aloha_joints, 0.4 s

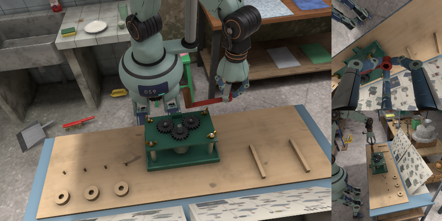R joints -33 15 99 -6 60 7, 394 248 218, 0 -2 -100, 88 48 -1, 21, tips 0 -19 145, 15 9 143, -17 9 145. Torso joints 277. Base. Camera 954 20 795, -68 2 -74, 11 99 -8
[-0.575, 0.265, 1.735, -0.104, 1.040, 0.125, 0.15, 0.000, -0.019, 0.145, 0.015, 0.009, 0.143, -0.017, 0.009, 0.145, 0.277, 0.000, 0.000, 0.000]

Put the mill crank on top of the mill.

[-0.372, 0.235, 1.761, -0.119, 1.040, -0.077, 0.05, 0.000, -0.002, 0.135, -0.003, -0.002, 0.133, 0.006, -0.003, 0.130, 0.277, 0.000, 0.000, 0.000]
